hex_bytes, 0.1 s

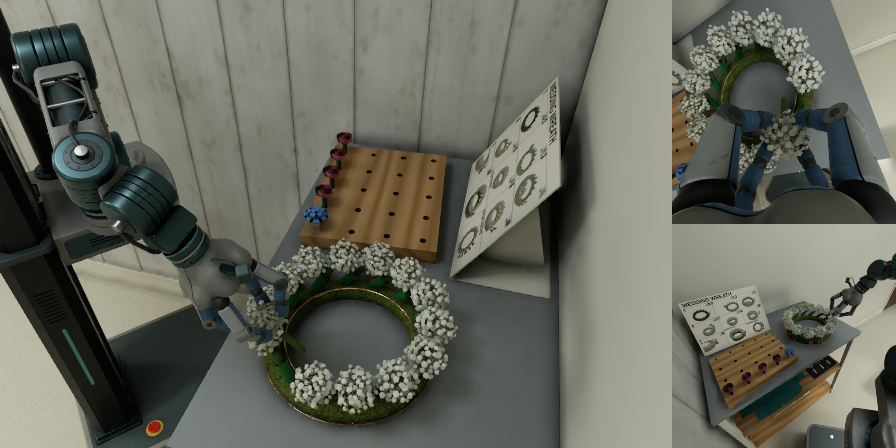R -125 639 538, 50 87 0, -86 49 -13, 44, tips 0 -30 156, 32 0 157, 0 34 157, -31 0 157. Base. Camera 796, -1 65 76, 100 2 0

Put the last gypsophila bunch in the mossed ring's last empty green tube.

83A8298148038118C5D048008008008008008008008008007EF800810800800800
